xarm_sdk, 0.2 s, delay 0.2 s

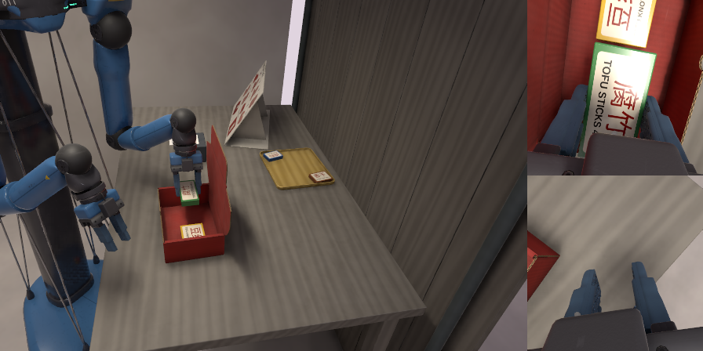R 400 -148 154, 43 0 -90, 1 -100 1, 34. L 380 162 111, 18 -19 -97, -72 -69 0, 53. Base. Camera 993 -622 843, -35 76 -56, 88 46 8
right.set_servo_cartesian([400.2, -148.1, 153.9, 179.6, -25.8, 0.6])
right.set_gripper_position(306)
left.set_servo_cartesian([379.7, 162.2, 110.8, -179.8, -15.2, -46.2])
left.set_gripper_position(484)
base.move(0.0, 0.0, 0.0)

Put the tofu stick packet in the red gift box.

right.set_servo_cartesian([400.3, -148.1, 153.9, 179.6, -25.8, 0.6])
left.set_servo_cartesian([379.8, 162.1, 39.2, -179.8, -15.2, -46.2])
left.set_gripper_position(463)
base.move(0.1, 0.0, 0.0)
